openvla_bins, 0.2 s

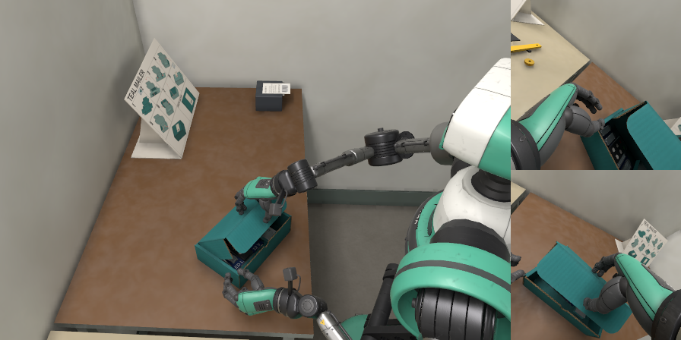R -3 118 1092, -6 68 73, -89 -37 27, 54, tips 15 12 125, 24 81 126, 7 81 125, -10 40 66, -22 39 59. L -50 272 1038, -44 -37 82, 86 -44 27, 17, tips 15 -31 125, 23 -63 126, 6 -63 125, -10 -40 66, -22 -39 60. Base. Camera 1028, -2 -71 -71

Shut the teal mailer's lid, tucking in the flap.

128 128 128 128 128 128 140 128 128 127 128 128 128 128 128 128 128 128 128 128 128 128 116 124 122 118 132 156 22 128 125 128 128 132 128 128 131 128 128 128 128 128 128 128 128 128 128
